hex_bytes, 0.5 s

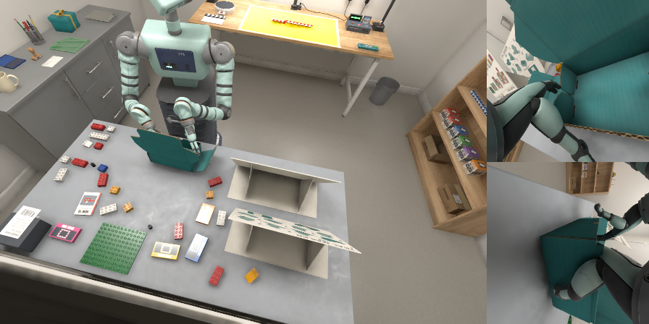R -363 912 684, -8 73 -68, 99 0 -11, 35, tips 12 15 104, 17 65 104, 4 59 104. L -197 887 703, 1 100 -2, -47 2 88, 81, tips 13 32 88, 18 -110 90, 4 -111 91. Base. Camera 1741, 6 82 57, 100 -7 0

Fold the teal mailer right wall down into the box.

800800800800800800C288007AD8268048498137F781F807800800800800800800000800800800800800800800800800800800800
